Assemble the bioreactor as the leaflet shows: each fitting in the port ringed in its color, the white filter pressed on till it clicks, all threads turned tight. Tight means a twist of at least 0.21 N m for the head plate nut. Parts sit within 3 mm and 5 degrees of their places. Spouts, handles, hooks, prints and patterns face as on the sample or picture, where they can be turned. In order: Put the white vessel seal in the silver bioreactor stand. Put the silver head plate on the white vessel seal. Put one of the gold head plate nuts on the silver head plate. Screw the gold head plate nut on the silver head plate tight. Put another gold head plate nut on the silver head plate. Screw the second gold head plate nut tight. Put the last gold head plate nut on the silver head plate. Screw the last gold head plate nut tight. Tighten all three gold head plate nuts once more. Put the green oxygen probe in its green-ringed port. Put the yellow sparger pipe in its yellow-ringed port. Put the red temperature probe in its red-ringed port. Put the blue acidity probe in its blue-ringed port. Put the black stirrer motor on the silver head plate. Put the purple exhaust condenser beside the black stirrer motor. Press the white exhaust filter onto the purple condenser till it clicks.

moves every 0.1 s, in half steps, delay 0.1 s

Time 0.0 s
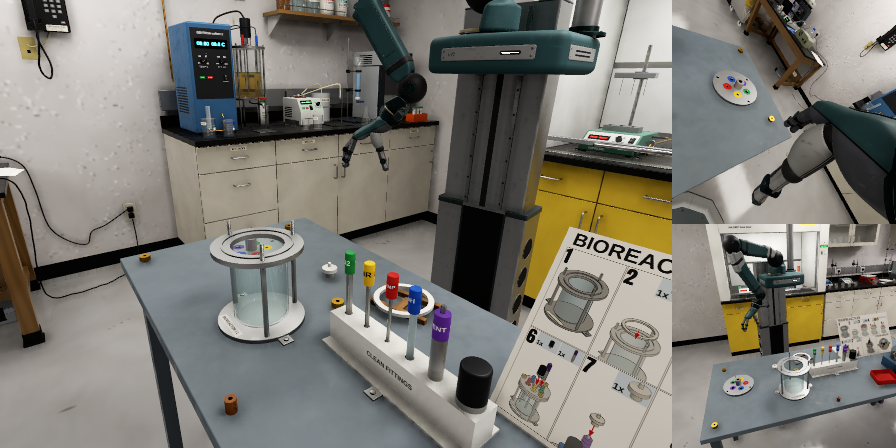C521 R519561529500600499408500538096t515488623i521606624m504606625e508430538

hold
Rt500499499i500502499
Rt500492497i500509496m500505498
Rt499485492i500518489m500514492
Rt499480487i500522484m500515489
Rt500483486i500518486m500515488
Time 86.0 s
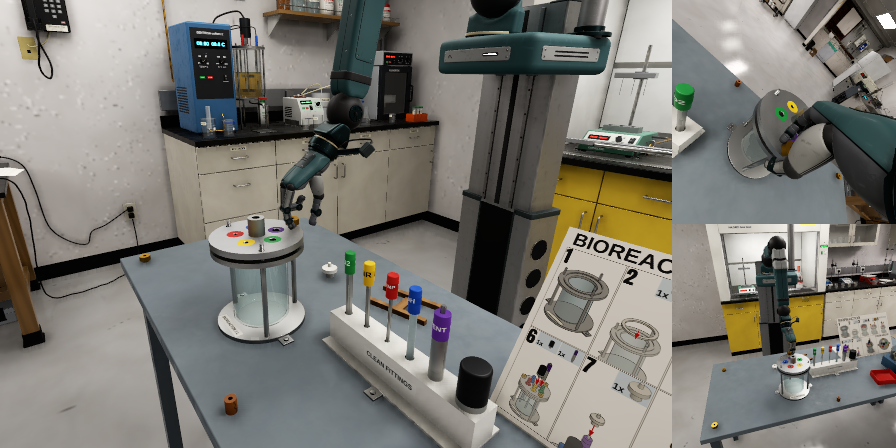C521 R482570441499600500419500442018t518525624i515573625m507544574e524434475

R482502533500508500500t498498500
R483500538500508498500i499493500
R480500531502508498500i499490500
R464500499i500490499
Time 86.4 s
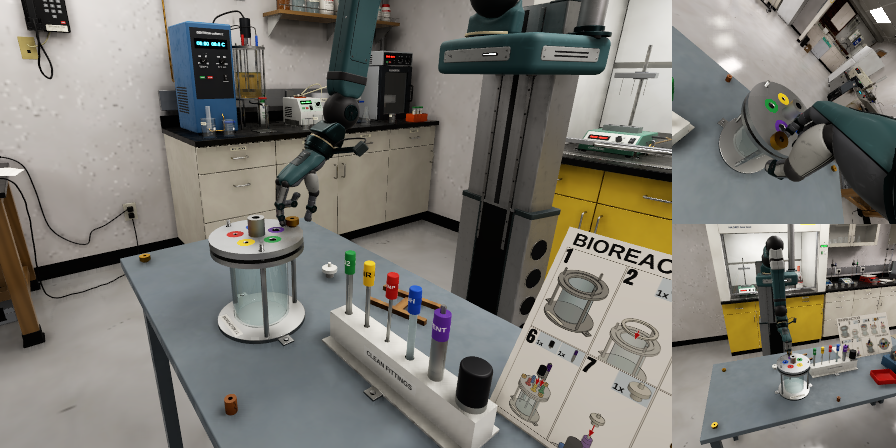C521 R479570446499600500416499446024t515522624i515578626m507544574e522433479

R448500468500500500500i501496499
R467502464500498500500i501501500
R498500472500494500500i500503500
R515500476500494502500
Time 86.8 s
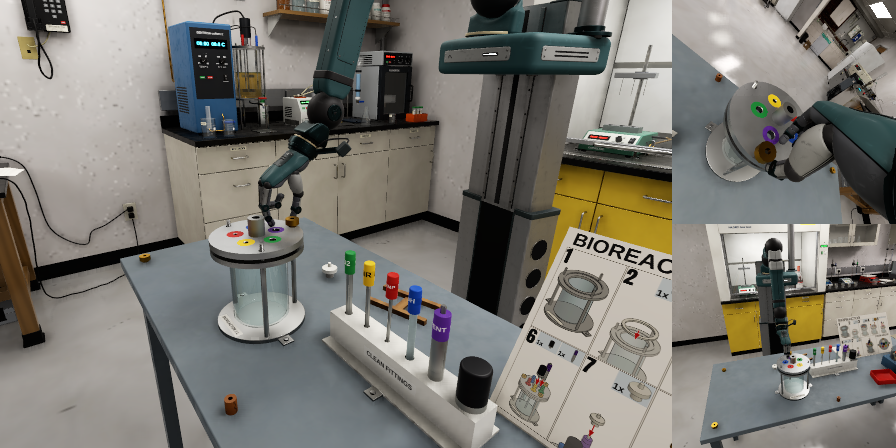C521 R471571442500600500415500447020t514521624i515568625m507544574e521436479

R519500471500494502500t505502500i499502500
R518500469500494500500t509505500i500501500
R515500474498496500500t511509500
R511500505498502500500t509512500
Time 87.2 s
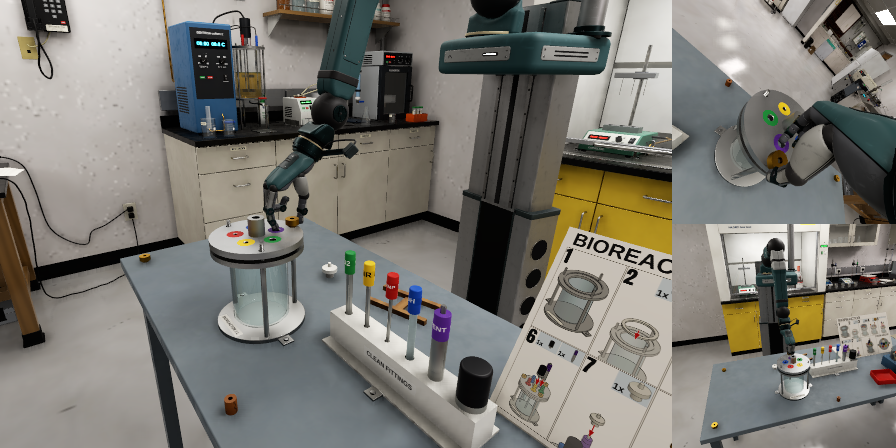C521 R475571438500600501418501443029t511513625i515571625m507544574e523436476

R509500537500506500500t505511499
R507500535t501505499
Rt498502499
Rt496497500
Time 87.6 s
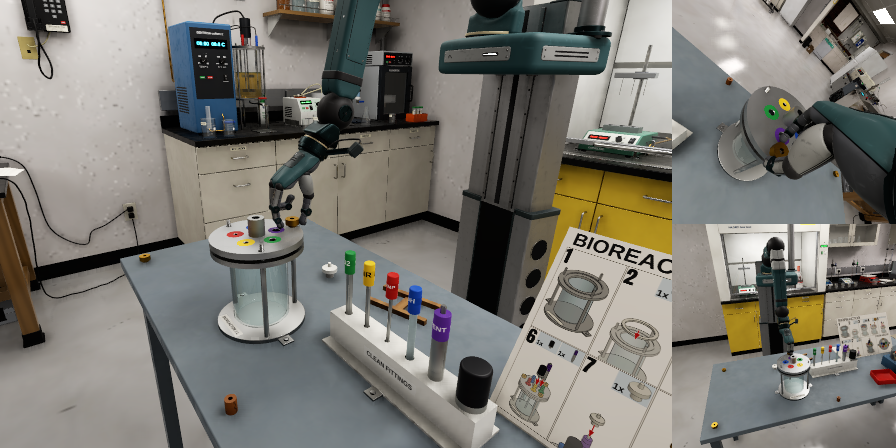C521 R477571441500600500417500444017t520526624i515572625m507544574e523435477

Rt496496500
R500496502t497493501i500503501
R501480504i500504500
R499462506i500503500
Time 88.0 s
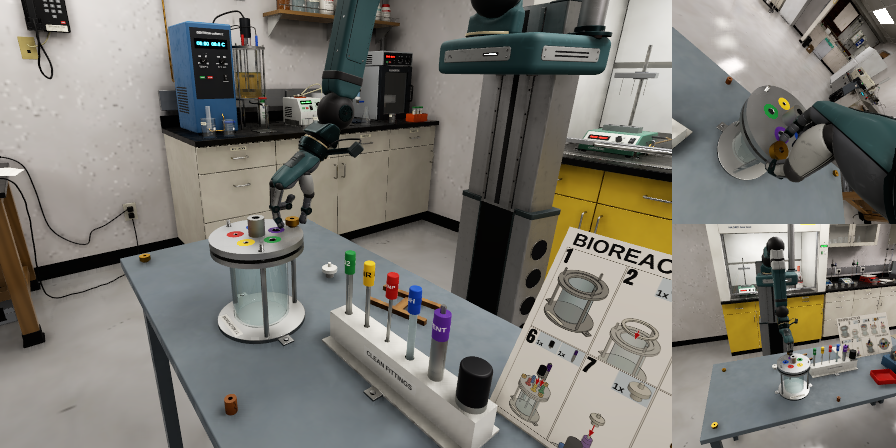C521 R477570442500600500417500444023t516521624i515573626m507544574e523433477

R494456531500506500500i500501500
R492462562500512500500
R487486584500516500500
R484512597500518500500
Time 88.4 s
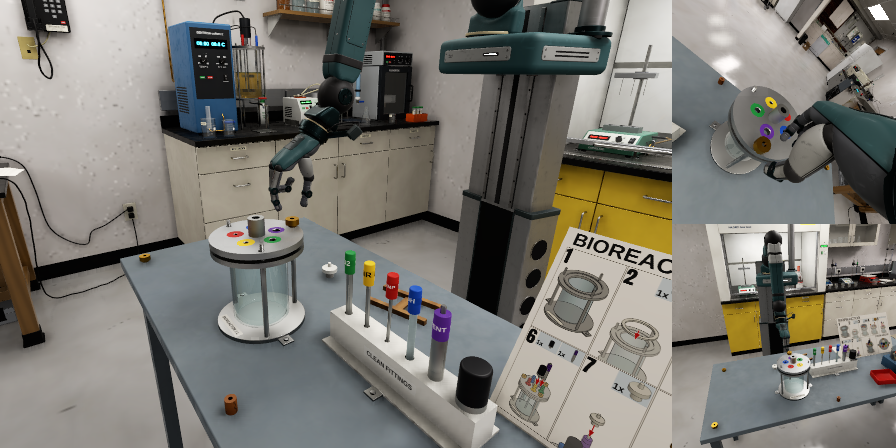C521 R476562451500600500414500449026t515519625i515575626m507544574e522425484

R485530601500520500500
R484536599500520500500
R484538599500520500500
R485538601500522500500
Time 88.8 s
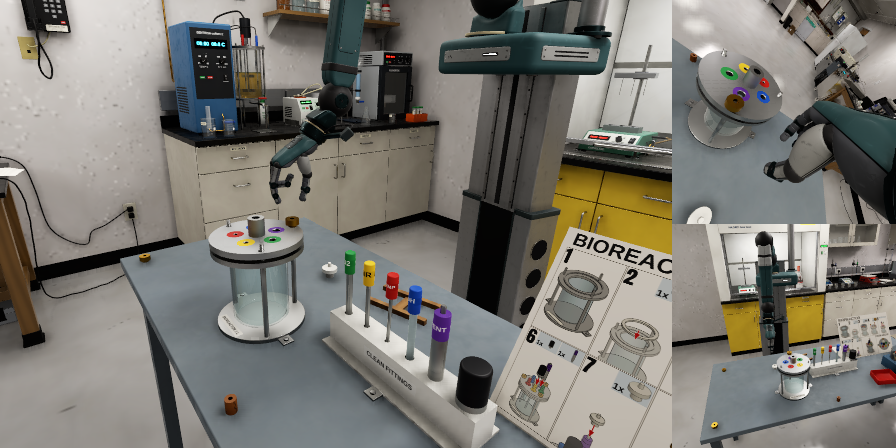C521 R473567469500600500408500461026t515519625i515575626m507544574e517429492

R485538601500522500500
R482538599500522500500
R485538601502522500500
R487538600502522500500
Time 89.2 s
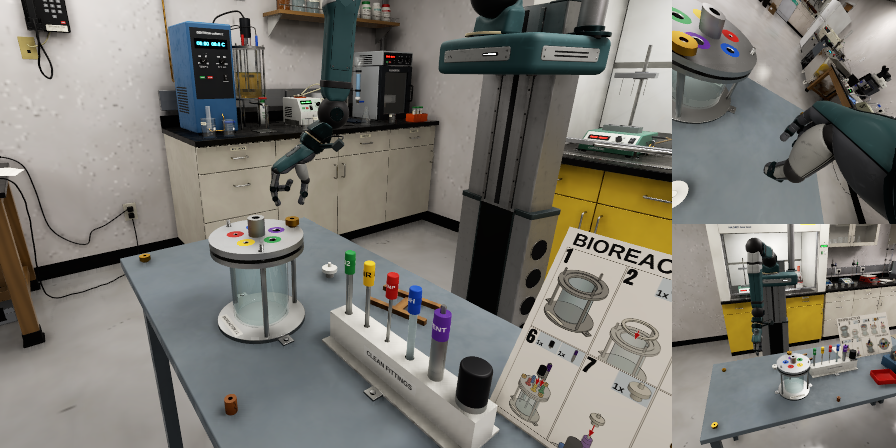C521 R469575490500600500403500477026t515519625i515575626m507544574e511436504

R485538601500522502500
R485538601500522502500
R485538601500522500500
R487536600500522500500
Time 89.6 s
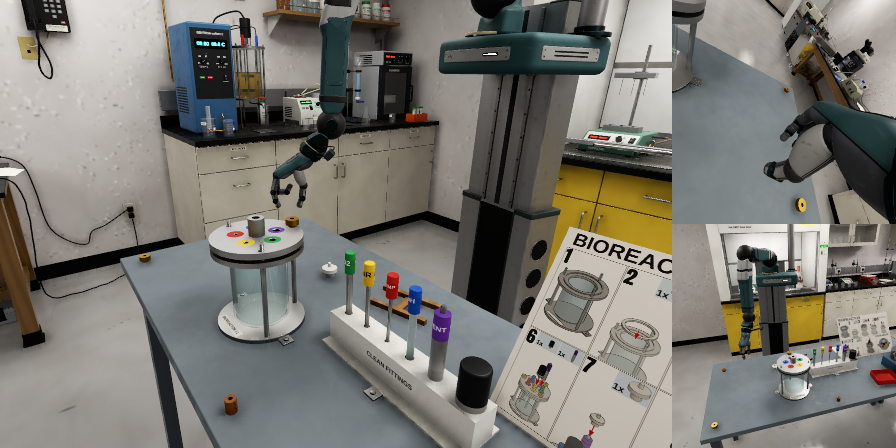C521 R466584512500600500400500494026t515519625i515575626m507544574e508444518

R487538600502520500500
R487538600502520500500
R485538601500522500500
R486538599500520502500
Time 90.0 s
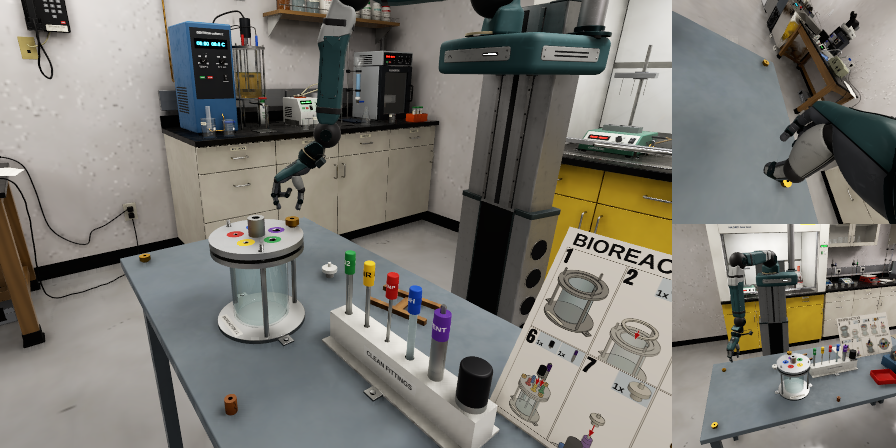C521 R463592533500600500400500510026t515519625i515575626m507544574e507453532

R488542592500518502500
R490546580500516500500
R495544553500510500500
R497536527
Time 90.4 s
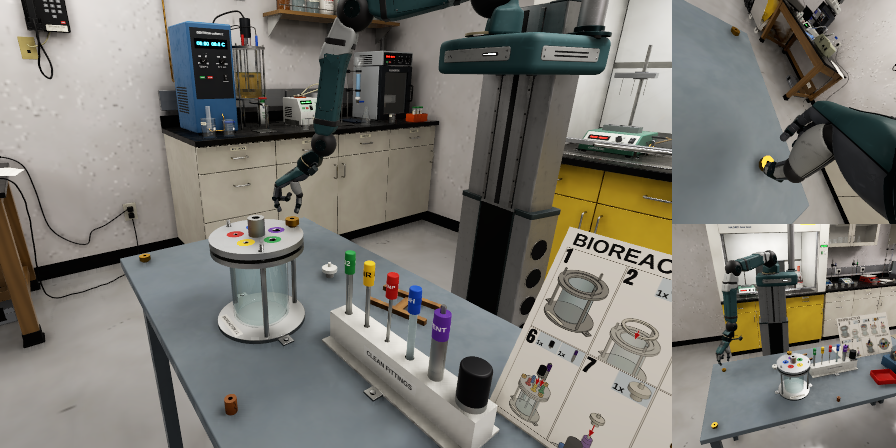C521 R460602552500600500403500524026t515519625i515575626m507544574e510464544

R499520510
hold
hold
hold
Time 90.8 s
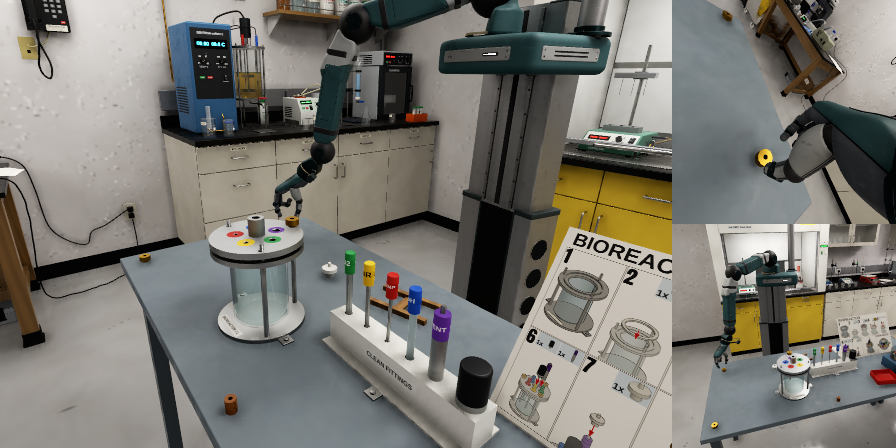C521 R460607555500600500403500526026t515519625i515575626m507544574e511469545

R500500500500500500500
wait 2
R502512498
R502526498
R500534498
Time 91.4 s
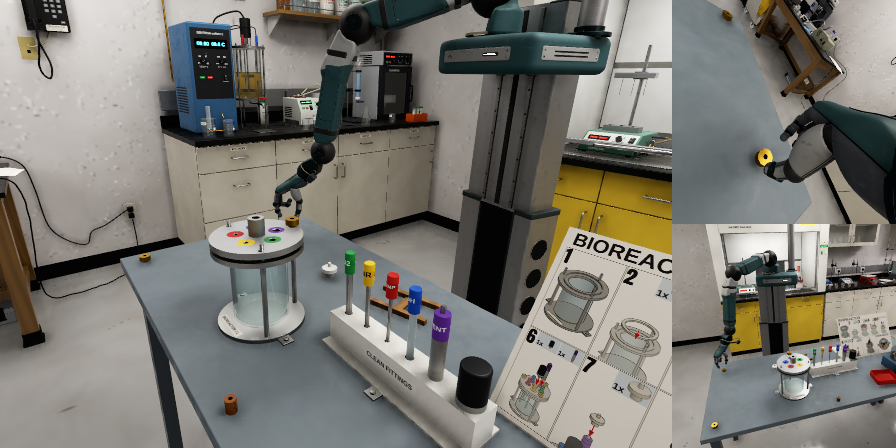C521 R460608555500600500403500526026t515519625i515575626m507544574e512471545

R500538500
R500532500
R500524500
R500512500
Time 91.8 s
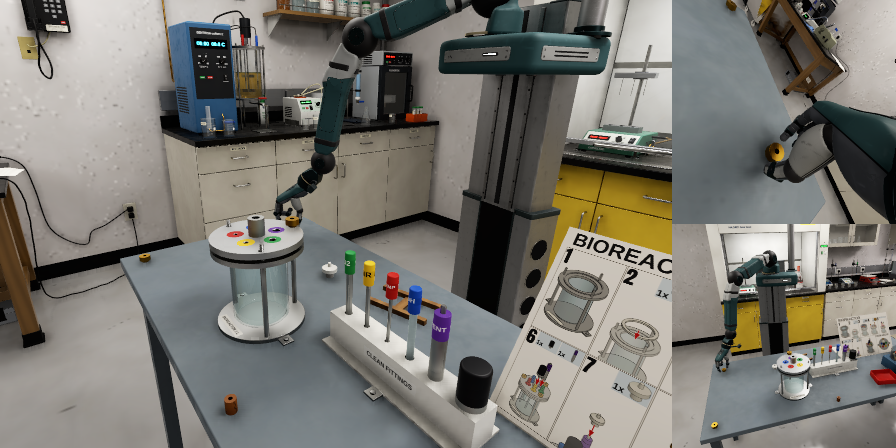C521 R460615555500600500403500526026t515519625i515575626m507544574e514479545

hold
R500500500
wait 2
Rt500506500i500494500
hold
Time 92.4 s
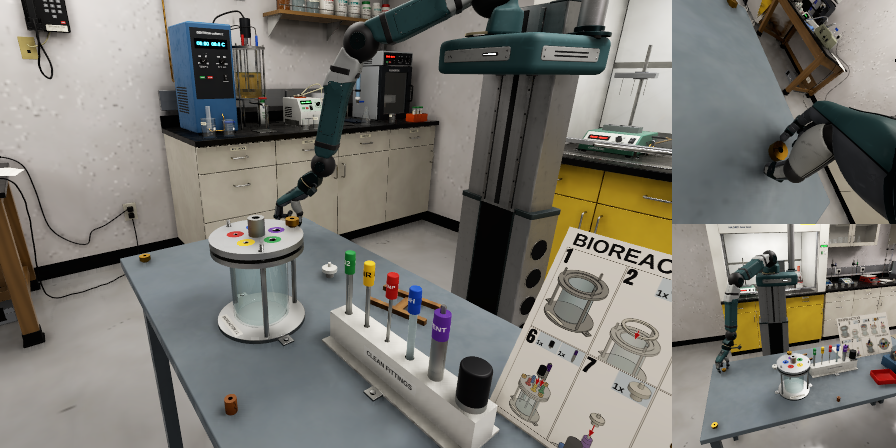C521 R460617555500600500403500526026t515519625i515575626m507544574e514481544

Rt500506500i500494500
Rt500505500i500494500
Rt500505500i500494500
Rt500505500i500494500
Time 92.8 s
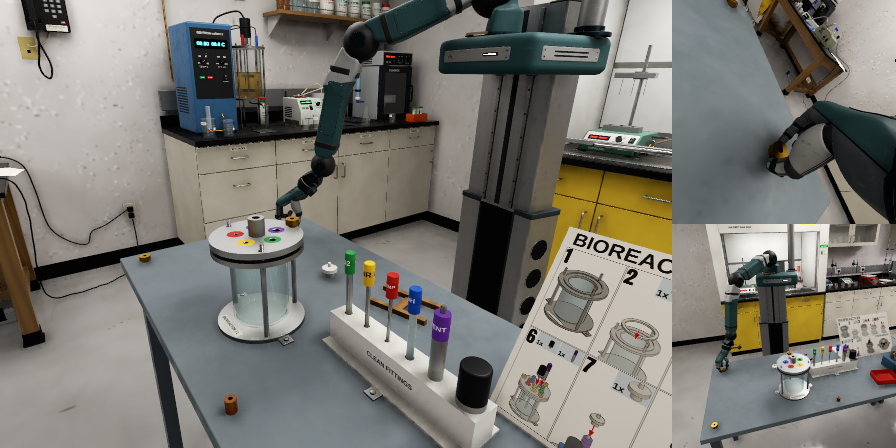C521 R460617555500600500403500526014t516526625i515567626m507544574e514481544

Rt500502500
Rt500505498i501494498m500500499
Rt500510497i501490497m500500497
Rt501514496i502487496
Rm500500497
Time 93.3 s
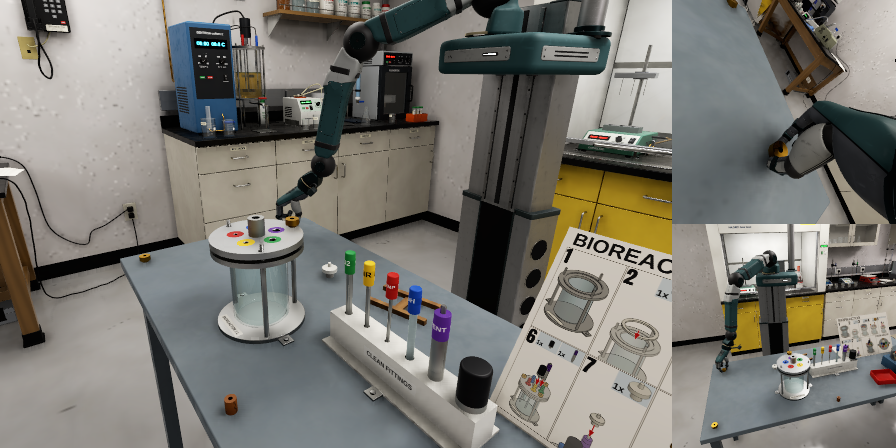C521 R460617555500600500403500526011t515528624i515564625m507544573e514481544

Rt501514496i502487496m500500497
Rm500500497
Rm500500497
hold
R500488498m500500497
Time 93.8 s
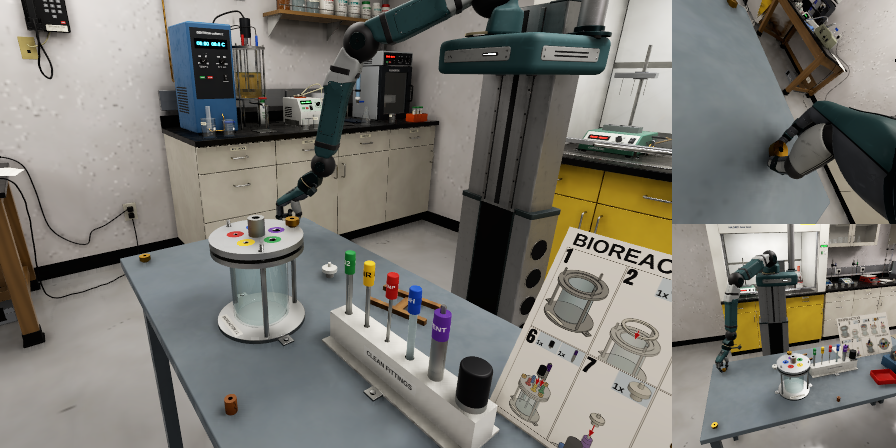C521 R460617555500600500403500526010t515529624i515564625m507544568e514481544

R499470496
R497452478500496500500m500500497
R494442450500490500500
R490440425500484500500t501513497m500500497
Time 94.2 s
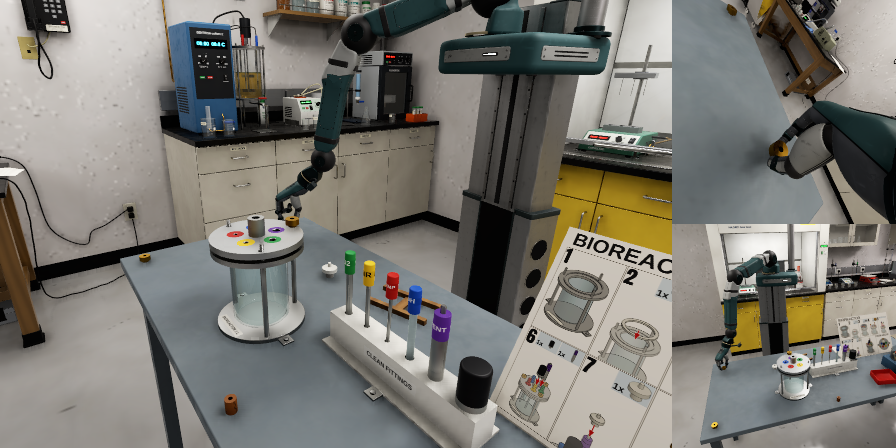C521 R459611553500600500403500525011t515529624i515564625m507544566e512474544

R489446411500480500500
R486452403500480500500
R485454401500480500500
R487454401500480498500
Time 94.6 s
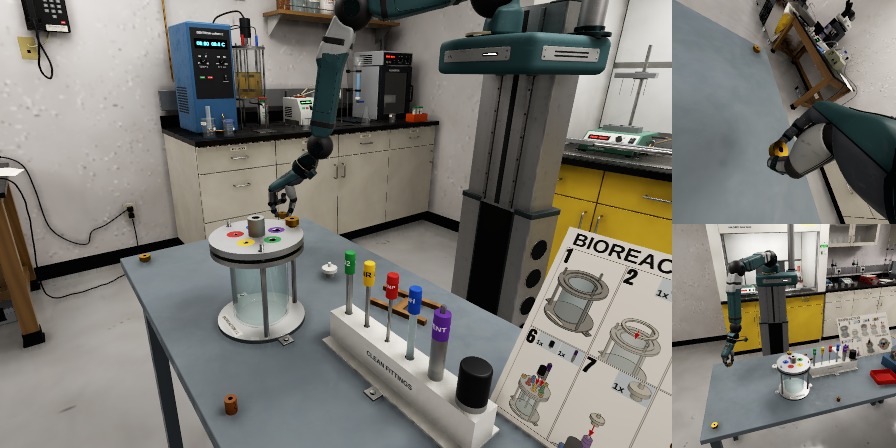C521 R457598532499600500400499509011t515528624i515564625m507544563e507459530

R487454401500480498500
R487452401500480500500
R487452399500480500500
R487454401500482500500
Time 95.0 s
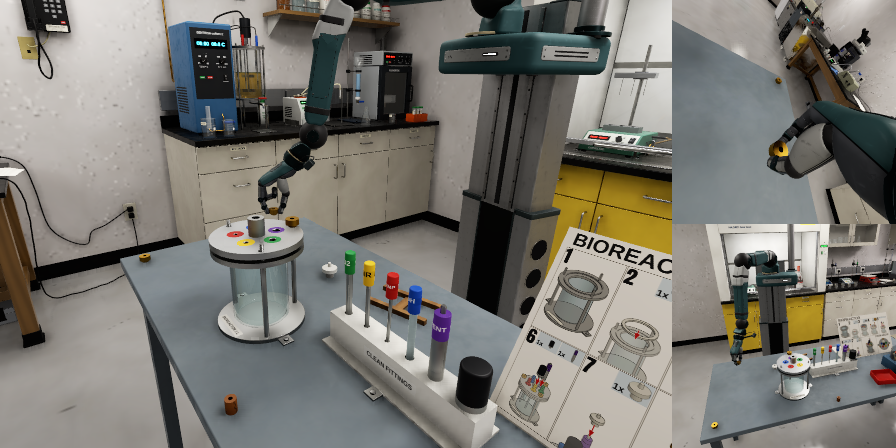C521 R454589514500600501400500496011t515528624i515564625m507544563e507452520

R487454401498482500500
R489452399500482500500
R487452401500482500500
R487454401500482500500
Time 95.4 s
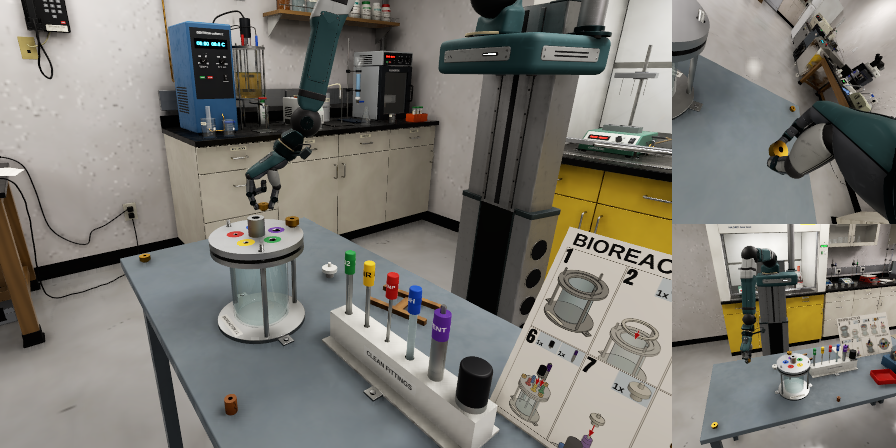C521 R451577490500600500402500479011t515528624i515564625m507544563e510442505

R487454401500484500500
R487452401500484500500
R487452401500484500500
R490454403500484500500
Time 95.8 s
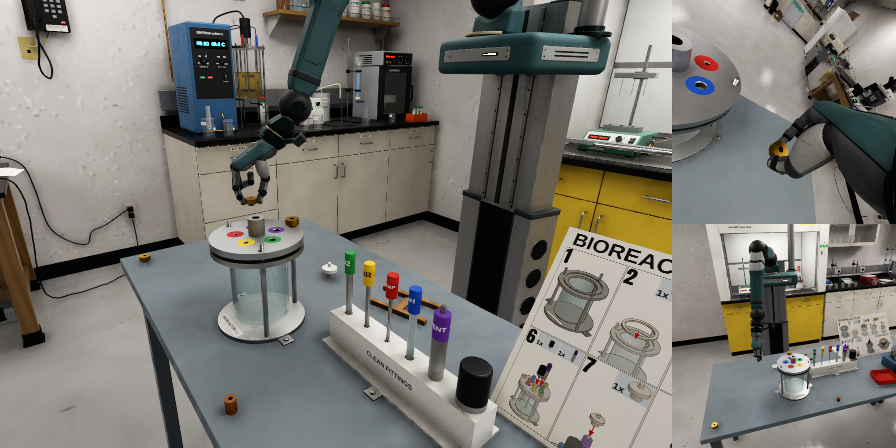C521 R448568472500600500405500468011t515528624i515564625m507544563e513437497

R490452403500486500500
R490458403500486500500
R490470405500486500500
R490492425500490500500
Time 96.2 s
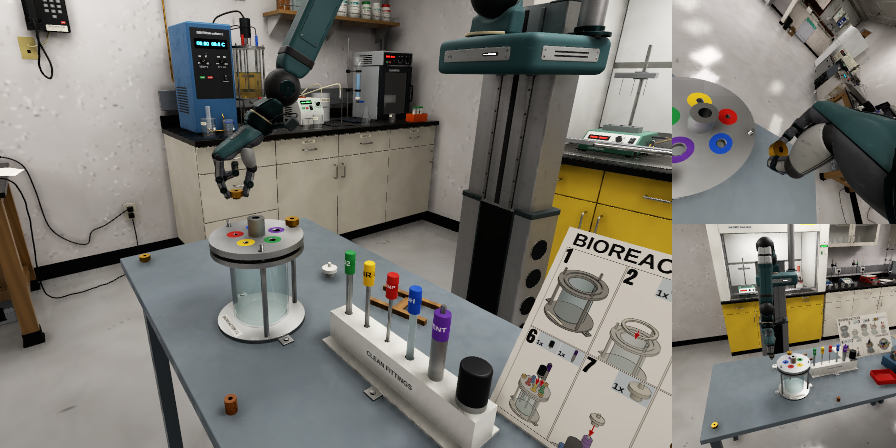C521 R446559451500600500410500457011t515528624i515564625m507544563e517434488

R495518460
R500526486
R501514496
hold
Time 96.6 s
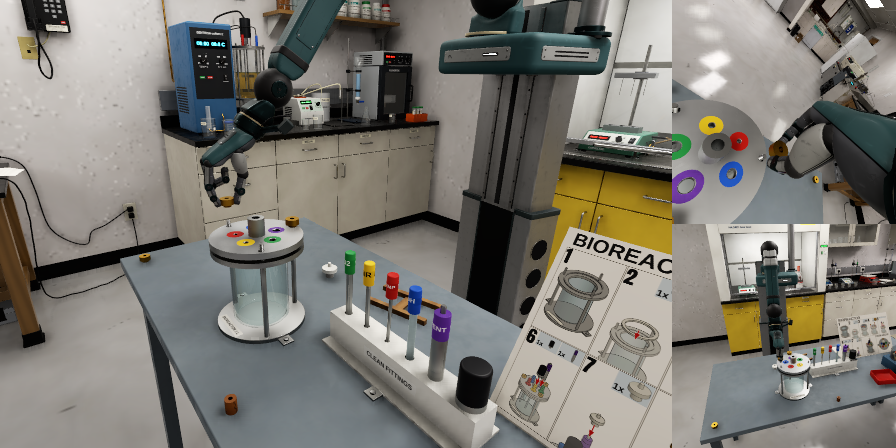C521 R445560441500600500412500453011t515528624i515564625m507544563e518440484

hold
R500500502500500500500
R500500502
hold
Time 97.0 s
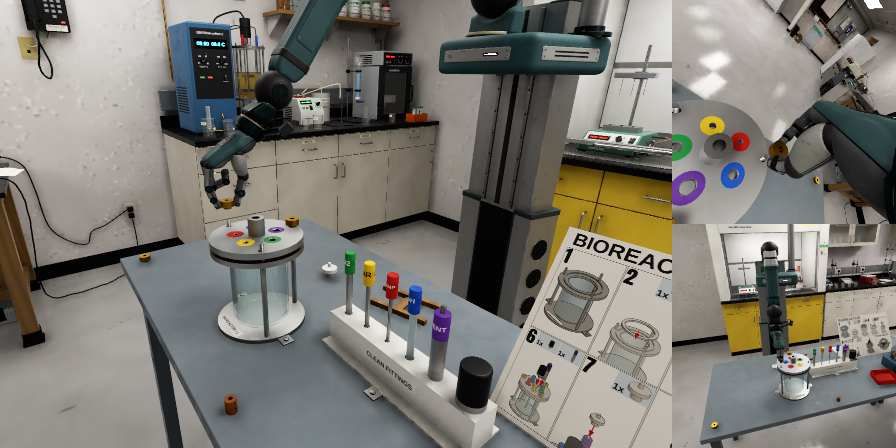C521 R445561440500600500412500453011t515528624i515564625m507544563e518440484

hold
R500516500
R500530500
R498532500
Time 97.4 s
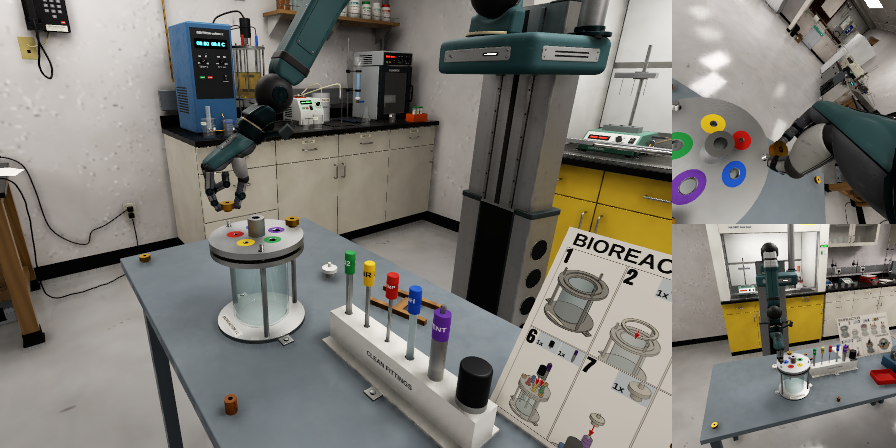C521 R445563440500600500412500453011t515528624i515564625m507544563e518441484

R500528500
R500522502
R500516502
R500508500
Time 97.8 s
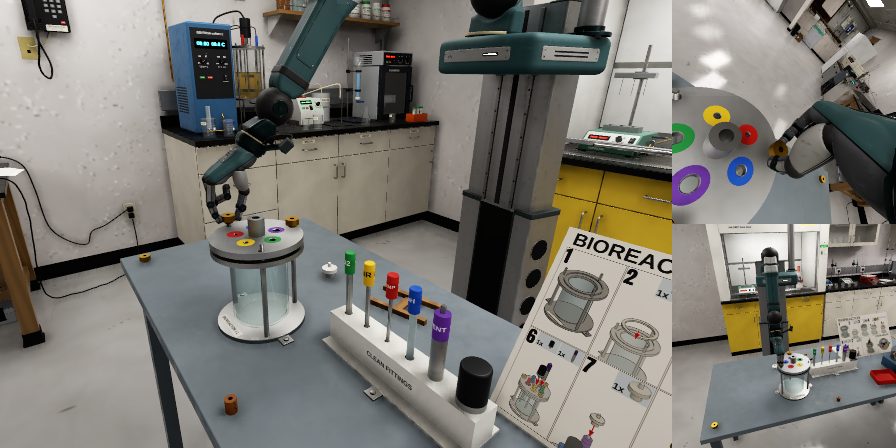C521 R444569441500600500412500453010t515529624i515564625m507544563e517448483

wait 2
Rt501510497i501490497m500501500
Rt500503499i500497499m500501500
Rt500499500i500501500m500499500
Rt500497500i500503500m500499500
Rt500495500i500504500
Rt500493500i500506500m500499505
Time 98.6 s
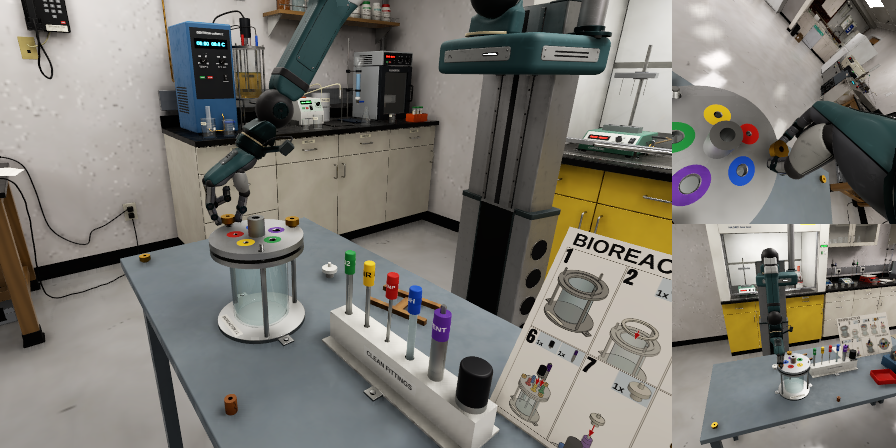C521 R445569440500600500412500453013t515527624i515566626m507544563e517448483

Rt500496500m500499508
Rm499500509
hold
Rm500501504
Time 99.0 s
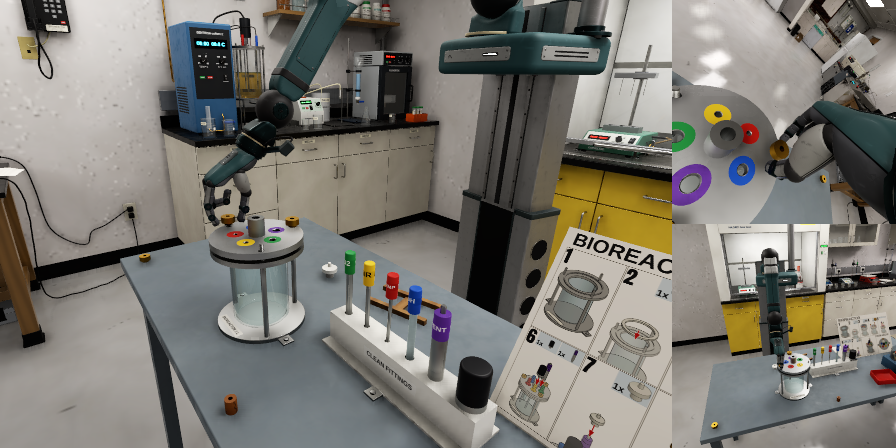C521 R445570440500600500412500453021t515522624i515572626m507543570e517448483

Ri500499500m500500502
hold
Rm500500501
R502500498
R506498487500496500500
R515496476500494500500
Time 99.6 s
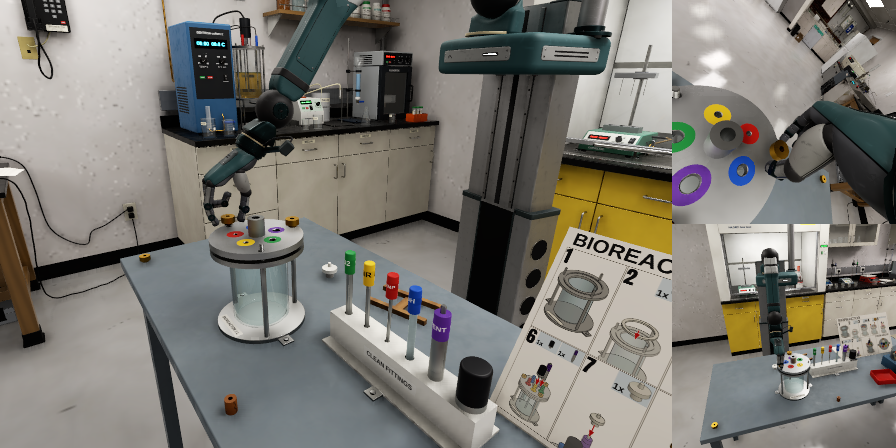C521 R445570440500600500412500453021t515521624i515572626m506543574e517448483

R527496487
R531498506
R516500518
R497500523500504500500
